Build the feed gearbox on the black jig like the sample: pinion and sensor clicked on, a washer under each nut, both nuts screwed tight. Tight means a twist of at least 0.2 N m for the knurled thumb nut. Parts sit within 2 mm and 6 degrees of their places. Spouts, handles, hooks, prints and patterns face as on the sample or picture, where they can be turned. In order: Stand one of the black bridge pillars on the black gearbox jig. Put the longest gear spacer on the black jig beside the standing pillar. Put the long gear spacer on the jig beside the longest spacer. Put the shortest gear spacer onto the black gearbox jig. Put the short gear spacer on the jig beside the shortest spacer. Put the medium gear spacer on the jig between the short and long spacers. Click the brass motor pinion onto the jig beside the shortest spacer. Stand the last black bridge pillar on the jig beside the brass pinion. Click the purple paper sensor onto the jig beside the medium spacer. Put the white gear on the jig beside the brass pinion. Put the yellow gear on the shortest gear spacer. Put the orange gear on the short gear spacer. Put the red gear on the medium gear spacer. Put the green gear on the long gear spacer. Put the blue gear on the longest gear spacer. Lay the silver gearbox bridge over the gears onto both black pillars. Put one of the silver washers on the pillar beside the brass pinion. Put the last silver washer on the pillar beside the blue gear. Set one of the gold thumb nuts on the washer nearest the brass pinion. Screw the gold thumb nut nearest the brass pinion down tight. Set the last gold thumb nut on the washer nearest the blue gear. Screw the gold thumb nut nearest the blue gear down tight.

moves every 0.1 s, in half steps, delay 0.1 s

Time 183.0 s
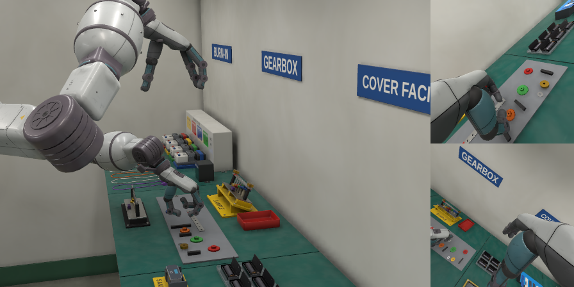C513 R471544606500600500594500534119t521486652i530630654m506630655e427555505 L471664681503600496401504515010t524463634i526420636m509446593e355621760

L498532501
L498540501
L498542501
L500536500
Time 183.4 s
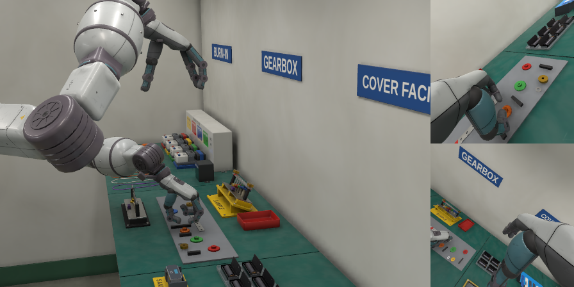C513 R471544606500600500594500534119t521486652i530630654m506630655e427555505 L471671681503600496401504515010t524463634i526420636m509446593e354624759

L500526500
L500518500
hold
hold
